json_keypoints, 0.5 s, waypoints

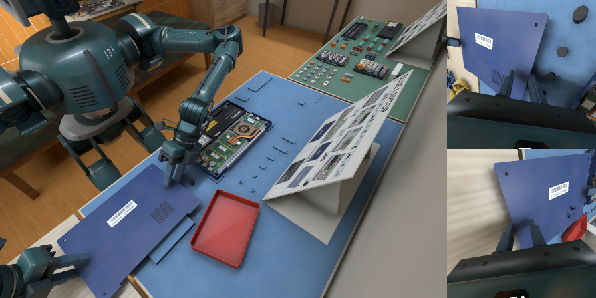R 451 -334 39, -1 56 -83, -1 83 56, 31. L 447 -45 43, 0 -57 -82, -1 82 -57, 30. Base. Camera 806 -213 594, -44 48 -76, 76 65 -3
{"right": {"points": [452.0, -401.2, 138.1, 451.4, -355.0, 24.5, 450.8, -312.6, 53.3]}, "left": {"points": [446.6, 23.4, 141.1, 446.6, -24.7, 28.3, 447.1, -66.0, 57.2]}, "base": [0.0, 0.0, 0.000]}

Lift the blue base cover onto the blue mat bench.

{"right": {"points": [451.4, -399.6, 124.6, 450.9, -352.3, 11.5, 450.2, -310.8, 40.0]}, "left": {"points": [445.7, 22.7, 127.6, 445.8, -26.5, 15.4, 446.2, -66.9, 44.1]}, "base": [0.2, 0.0, 0.000]}
